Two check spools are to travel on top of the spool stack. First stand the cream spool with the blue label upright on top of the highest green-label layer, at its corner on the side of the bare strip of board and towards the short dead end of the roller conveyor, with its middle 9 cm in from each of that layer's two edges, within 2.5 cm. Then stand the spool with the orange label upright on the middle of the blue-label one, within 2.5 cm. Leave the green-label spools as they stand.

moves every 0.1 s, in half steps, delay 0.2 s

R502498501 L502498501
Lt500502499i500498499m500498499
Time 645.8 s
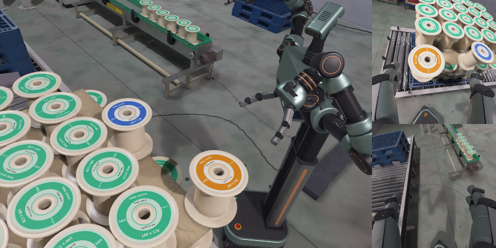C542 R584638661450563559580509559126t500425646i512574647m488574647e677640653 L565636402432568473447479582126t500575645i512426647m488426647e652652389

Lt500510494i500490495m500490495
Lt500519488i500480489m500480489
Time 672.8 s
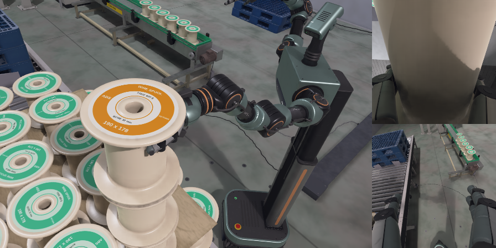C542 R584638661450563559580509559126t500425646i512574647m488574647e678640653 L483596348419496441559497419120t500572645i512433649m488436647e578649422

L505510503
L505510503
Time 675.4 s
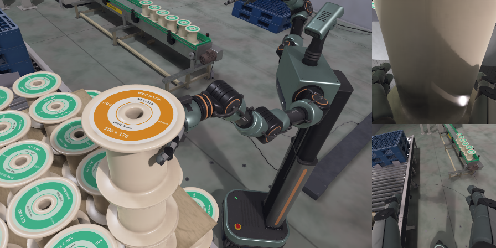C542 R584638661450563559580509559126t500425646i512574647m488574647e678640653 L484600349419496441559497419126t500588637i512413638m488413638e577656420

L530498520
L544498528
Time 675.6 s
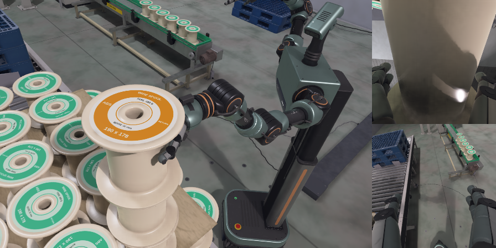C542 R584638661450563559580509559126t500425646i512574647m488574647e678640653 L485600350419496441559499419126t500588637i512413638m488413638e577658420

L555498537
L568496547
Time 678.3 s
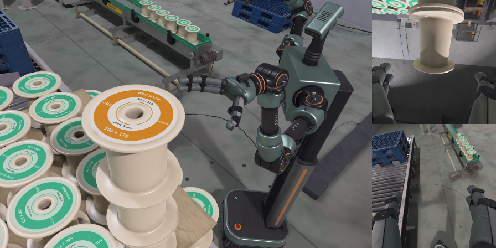C542 R584638661450563559580509559126t500425646i512574647m488574647e678640653 L518600374419496442559500419126t500588637i512413638m488413638e588679406

done
